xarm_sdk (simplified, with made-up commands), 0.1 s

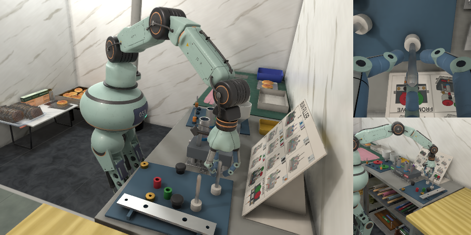R 543 -367 97, -1 0 -100, 54 84 -1, 26, tips 0 -21 146, 18 10 147, -18 10 147. Base. Camera 604 -993 543, -29 87 -41, 94 34 5
arm.set_servo_cartesian([543.0, -366.9, 97.4, -179.6, -0.2, 147.3])
arm.set_gripper_position(153)
arm.move_thumb(0.0, -20.8, 146.5)
arm.move_index(18.0, 10.5, 146.6)
arm.move_middle(-17.8, 10.5, 146.8)
base.move(0.0, 0.0, 0.0)

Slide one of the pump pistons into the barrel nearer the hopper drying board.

arm.set_servo_cartesian([543.0, -366.8, 94.3, -179.6, -0.1, 147.3])
arm.move_thumb(0.0, -20.9, 146.5)
arm.move_index(18.6, 10.6, 146.4)
arm.move_middle(-17.9, 10.7, 146.8)
base.move(0.1, 0.0, 0.0)
